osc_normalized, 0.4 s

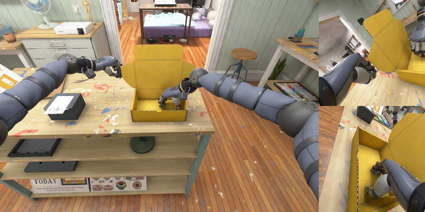R 653 -58 17, 1 0 -100, 50 87 1, 50, tips 16 17 123, 21 82 125, 4 81 125, -13 85 122, -28 87 110. L 764 173 138, 35 -36 -87, -61 62 -50, 0, tips 15 -42 124, 21 -51 126, 4 -50 125, -12 -51 122, -27 -53 109. Base. Head -1 42. Camera 130 -1 504, 75 -1 -67, -2 -100 0

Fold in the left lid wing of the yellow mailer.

[0.000, 0.000, 0.000, 0.000, 0.000, 0.000, -0.20, 0.000, 0.000, 0.000, 0.000, 0.000, 0.000, 0.000, 0.000, 0.000, 0.000, 0.000, 0.000, 0.000, 0.000, 0.000, -0.092, -0.037, 0.000, -0.001, 0.010, 0.013, 1.00, -0.004, 0.035, 0.024, 0.000, -0.025, 0.012, 0.000, -0.005, 0.008, 0.000, 0.000, 0.000, 0.000, 0.000, 0.000, 0.000, 0.000, 0.000, 0.000, 0.000]
